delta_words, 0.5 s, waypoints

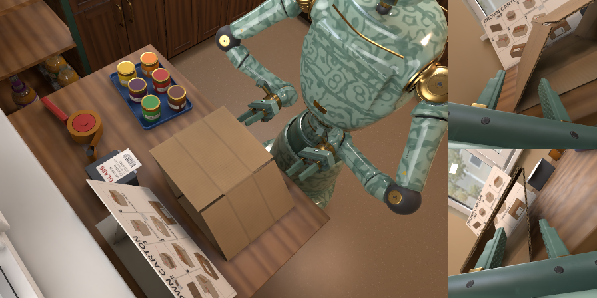R 157 984 700, -77 -1 -64, -47 69 55, 50. L 320 976 501, -76 0 -64, -47 69 55, 50. Base. Camera 1054, 8 86 51, 100 -9 0

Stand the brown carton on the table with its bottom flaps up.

R left 53 down 9 near 38 tipnear 5 tipright 4 L left 52 down 9 near 38 tipnear 5 tipright 4 B500500500
